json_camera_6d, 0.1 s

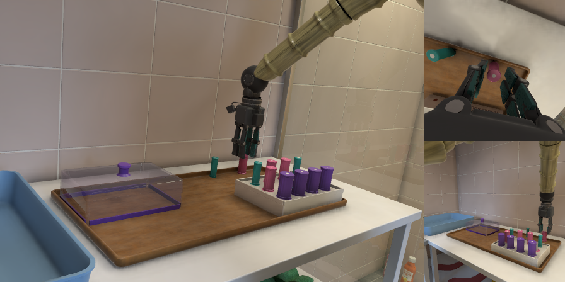R 106 32 1283, -12 97 22, 77 -5 63, 39. Camera 372, 11 -97 -21
{"arm": {"position": [0.106, 0.032, 1.283], "rotation": [-0.626, -0.245, 0.740, 0.771, -0.050, 0.635], "gripper": 0.039}}

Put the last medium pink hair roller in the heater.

{"arm": {"position": [0.105, 0.043, 1.285], "rotation": [-0.626, -0.247, 0.740, 0.771, -0.050, 0.635], "gripper": 0.039}}
